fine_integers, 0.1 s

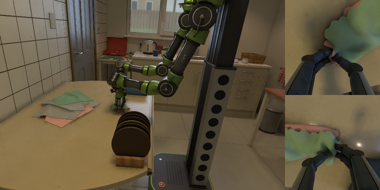R 534 -200 812, 0 0 -100, 27 -96 0, 0, tips 0 -7 146, 12 10 147, -12 9 147. L 491 15 801, 0 0 -100, -47 -88 1, 0, tips 0 5 145, 12 -8 146, -12 -8 146. Base. Camera 305 1119 1342, 3 -93 -36, -100 -6 6
53353,-20034,81151,-31102,-4250,3,0,0,-676,14576,1151,987,14660,-1152,853,14733,49090,1531,80074,30445,-7525,-37,0,0,526,14497,1151,-794,14609,-1152,-780,14646,0,0,0

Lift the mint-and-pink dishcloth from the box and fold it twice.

53227,-20047,81056,-31075,-4372,10,0,0,1784,13155,1151,-819,13818,-1151,-1179,13747,49052,1593,79899,30448,-7530,-26,0,0,-1771,13128,1152,974,13737,-1151,1144,13712,4,-1,0
